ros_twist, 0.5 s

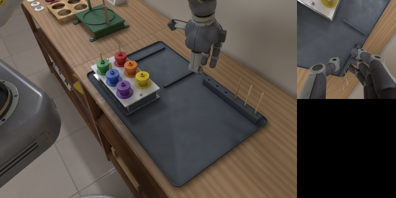R 621 -123 180, 19 3 -98, 97 16 19, 16, tips 0 -20 176, 30 18 178, 0 19 178, -30 18 178. Camera 50 -412 690, 50 47 -73, 63 -77 -6

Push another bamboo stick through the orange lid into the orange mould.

twist: {linear: {x: 0.100, y: -0.204, z: -0.013}, angular: {x: 0.00, y: -0.01, z: 0.00}}
gripper: {position: 0.016}
thumb: {thumb_x: 0.000, thumb_y: 0.000, thumb_z: 0.000}
index: {index_x: 0.000, index_y: 0.000, index_z: 0.000}
middle: {middle_x: 0.000, middle_y: 0.000, middle_z: 0.000}
ring: {ring_x: 0.000, ring_y: 0.000, ring_z: 0.000}
